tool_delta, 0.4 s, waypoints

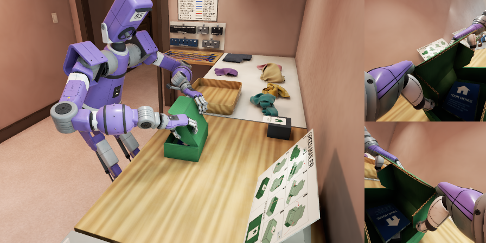R 13 565 983, 36 88 31, 87 -44 24, 54, tips 16 12 125, 22 82 125, 4 80 125, -12 80 122. L 66 565 1180, 16 88 -45, -63 44 64, 53, tips 16 -12 125, 21 -82 126, 4 -79 125, -13 -80 121. Base. Camera 701, 0 46 89, 100 1 0

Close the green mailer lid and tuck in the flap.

R496486510500500500484t501503500i499494500m500500500r500500500 L497514510500500500496t501497499i500504499m500500501r500500500 B500500500
